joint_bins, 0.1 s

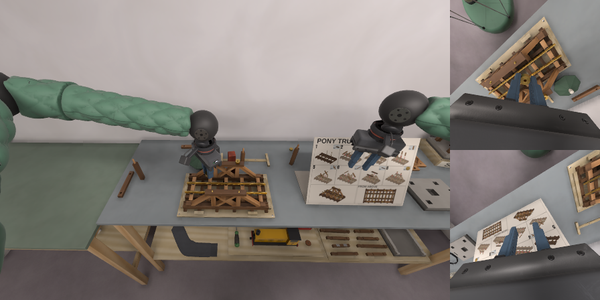R joints 112 82 -115 131 90 -86 63, 544 -430 1162, 0 0 -100, 25 97 0, 32. L joints 95 40 -106 130 85 -77 38, 556 71 1093, 0 0 -100, 78 62 0, 18. Torso joints 834. Base. Head 1 43. Camera 145 -1 1598, 73 2 -69, 3 -100 0

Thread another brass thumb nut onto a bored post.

128 128 128 128 128 128 128 74 127 123 130 127 128 127 147 0 128 128 128 128 128 128
